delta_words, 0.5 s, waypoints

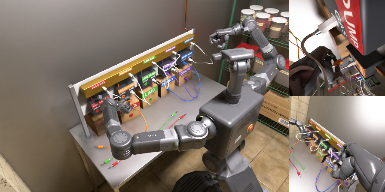R 387 646 1211, -46 88 -11, -86 -41 31, 19, tips 16 23 106, 17 70 108, 6 44 74, -10 40 66, -22 39 59. L -142 889 1027, 62 3 78, 9 -100 -3, 4, tips 18 -33 106, 18 -59 108, 6 -45 63, -10 -43 56, -22 -42 51. Base. Camera 1103, -4 64 77, 100 6 0

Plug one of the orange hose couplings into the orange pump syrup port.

R right 0 tipaway 0 open 1t500499500i500501500m500500500r500500499l500500499 L left 7 away 8 tipaway 0 close 4t501495497i501507497m500500500r500500500l500500500 B500500500
